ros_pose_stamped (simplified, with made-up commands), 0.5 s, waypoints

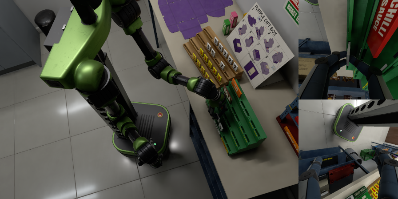R 279 -346 925, -17 46 -87, -52 71 48, 126, tips 0 -75 146, 12 74 147, -12 74 147. L 593 -103 968, 13 -34 -93, 92 40 -1, 1, tips 0 9 145, 12 -10 146, -12 -9 147. Base. Camera 497 -622 2210, -22 41 -89, 97 19 -15
right_pose: {position: {x: 0.2789, y: -0.3465, z: 0.9246}, orientation: {x: 0.283, y: -0.924, z: -0.256, w: 0.014}}
right_gripper: {position: 0.1261}
right_thumb: {thumb_x: 0.0000, thumb_y: -0.0749, thumb_z: 0.1456}
right_index: {index_x: 0.0115, index_y: 0.0737, index_z: 0.1467}
right_middle: {middle_x: -0.0115, middle_y: 0.0737, middle_z: 0.1467}
left_pose: {position: {x: 0.5928, y: -0.1034, z: 0.9683}, orientation: {x: 0.538, y: 0.823, z: -0.108, w: 0.151}}
left_gripper: {position: 0.0008}
left_thumb: {thumb_x: 0.0000, thumb_y: 0.0087, thumb_z: 0.1447}
left_index: {index_x: 0.0115, index_y: -0.0097, index_z: 0.1462}
left_middle: {middle_x: -0.0115, middle_y: -0.0087, middle_z: 0.1465}
base: {forward: 0.0000, left: 0.0000, turn_left: 0.000}

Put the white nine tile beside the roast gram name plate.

right_pose: {position: {x: 0.2789, y: -0.3466, z: 0.9245}, orientation: {x: 0.283, y: -0.925, z: -0.255, w: 0.014}}
right_middle: {middle_x: -0.0115, middle_y: 0.0736, middle_z: 0.1467}
left_pose: {position: {x: 0.5898, y: -0.1004, z: 0.9500}, orientation: {x: 0.542, y: 0.822, z: -0.102, w: 0.143}}
left_gripper: {position: 0.0000}
left_thumb: {thumb_x: 0.0000, thumb_y: -0.0024, thumb_z: 0.1397}
left_index: {index_x: 0.0115, index_y: 0.0001, index_z: 0.1423}
left_middle: {middle_x: -0.0115, middle_y: 0.0018, middle_z: 0.1424}
base: {forward: 0.0001, left: 0.0000, turn_left: 0.000}
